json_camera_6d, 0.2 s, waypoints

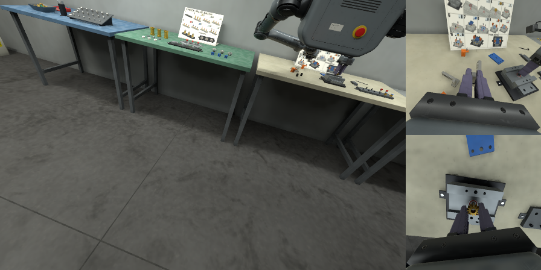R 1093 -504 1371, -15 77 62, 99 9 13, 26. L 860 -622 1349, 52 -4 86, 75 51 -43, 12. Base. Camera 1232, 16 -76 -63
{"right": {"position": [1.093, -0.504, 1.371], "rotation": [-0.039, -0.636, 0.771, 0.988, 0.091, 0.126], "gripper": 0.026}, "left": {"position": [0.860, -0.622, 1.349], "rotation": [0.413, -0.862, -0.294, 0.750, 0.505, -0.428], "gripper": 0.012}, "base": [0.000, 0.000, 0.000]}

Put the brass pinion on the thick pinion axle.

{"right": {"position": [1.093, -0.503, 1.373], "rotation": [0.019, -0.629, 0.777, 0.988, 0.129, 0.080], "gripper": 0.000}, "left": {"position": [0.861, -0.623, 1.348], "rotation": [0.412, -0.862, -0.295, 0.750, 0.505, -0.428], "gripper": 0.000}, "base": [0.000, 0.000, 0.000]}
